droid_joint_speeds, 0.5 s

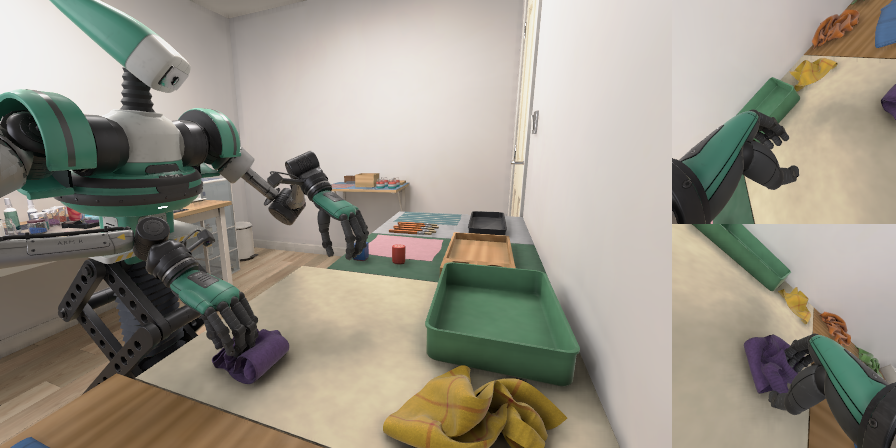R joints 38 66 -63 135 10 -66 73, 429 -172 35, 16 1 -99, 99 5 16, 47, tips 15 16 124, 21 78 125, 4 77 125, -12 78 122, -28 80 109. L joints 40 31 -37 118 27 -83 32, 519 79 128, 10 -5 -99, -95 29 -10, 42, tips 15 -18 125, 21 -75 126, 4 -75 125, -12 -76 121, -27 -78 109. Torso joints 235. Base. Camera 813 -562 352, -42 88 -22, 91 42 -4

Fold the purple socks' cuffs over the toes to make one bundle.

[0.10, 0.06, 0.10, 0.14, 0.42, -0.19, -0.14, 0.52, 0.000, 0.000, 0.000, 0.000, 0.000, 0.000, 0.000, 0.000, 0.000, 0.000, 0.000, 0.000, 0.000, 0.000, 0.000, 0.00, 0.00, 0.00, 0.00, 0.00, 0.00, 0.00, 0.56, 0.000, 0.000, 0.000, 0.000, 0.000, 0.000, 0.000, 0.000, 0.000, 0.000, 0.000, 0.000, 0.000, 0.000, 0.000, 0.000, 0.000, 0.000, 0.000]
